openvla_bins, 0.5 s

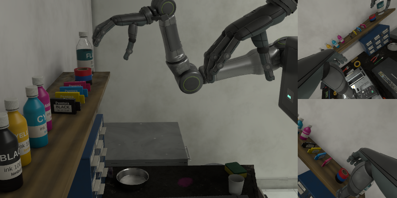R -131 -177 1205, -43 89 14, -85 -34 -41, 100, tips 18 -3 148, 25 115 149, 5 114 149, -15 115 145, -33 116 126. L 208 -56 779, 1 95 31, 100 0 -3, 114, tips 18 13 147, 25 -124 148, 5 -124 149, -15 -125 145, -33 -123 122. Camera 811, 0 -95 -31

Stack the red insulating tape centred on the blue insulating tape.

129 127 127 128 128 129 224 128 128 128 128 128 128 128 128 128 128 128 128 128 128 128 128 128 128 128 128 128 255 128 128 128 128 128 128 128 128 128 128 128 128 128 128 128
